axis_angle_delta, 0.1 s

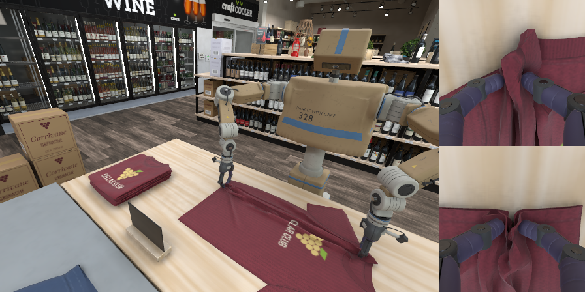R 393 -314 817, 0 0 -100, -100 0 0, 13, tips 0 -16 145, 0 14 145. L 394 299 818, 1 0 -100, 100 -1 1, 16, tips 0 17 145, 0 -15 146. Base. Camera 1120 186 1469, -72 -54 -44, -61 79 3

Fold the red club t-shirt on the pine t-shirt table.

right position: 0.0 0.0 0.8; gripper: 3.3; thumb: 0.0 -1.1 0.1; index: 0.0 1.2 0.1
left position: 0.0 0.0 0.8; rotation: 0.07 0.94 0.32 0.1; gripper: 3.3; thumb: 0.0 1.0 0.1; index: 0.0 -1.1 0.1
base: 0.0 0.0 0.0
